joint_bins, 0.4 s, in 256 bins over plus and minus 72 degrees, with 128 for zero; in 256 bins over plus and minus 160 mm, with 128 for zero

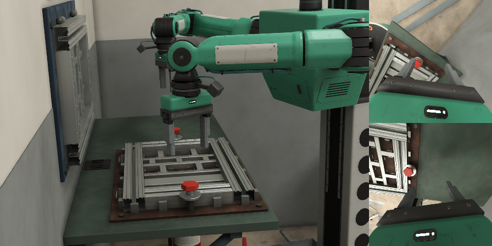R joints 107 72 -100 130 98 -91 56, 426 -321 201, 0 1 -100, 2 -100 -1, 80. L joints 104 52 -103 86 -81 88 -47, 649 365 201, 0 0 -100, 99 16 0, 80. Torso joints 607. Base. Camera 1105 1434 563, -37 -89 -26, -92 40 -4

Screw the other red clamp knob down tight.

128 128 128 128 128 128 127 187 128 128 128 128 128 128 128 184 128 128 128 128
